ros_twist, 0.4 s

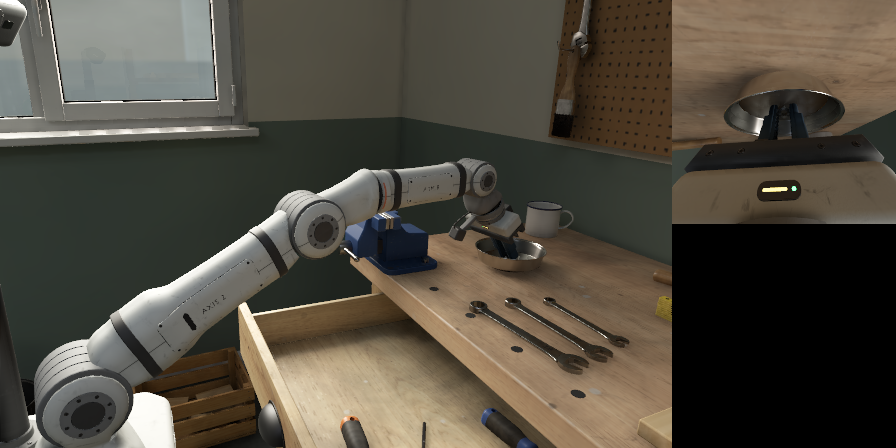R 902 150 190, 57 10 -82, -17 99 0, 15. Camera 170 -675 574, 35 89 -30, 93 -36 0

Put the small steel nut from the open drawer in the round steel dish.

twist: {linear: {x: -0.001, y: 0.001, z: 0.000}, angular: {x: -0.01, y: 0.00, z: 0.00}}
gripper: {position: 0.034}
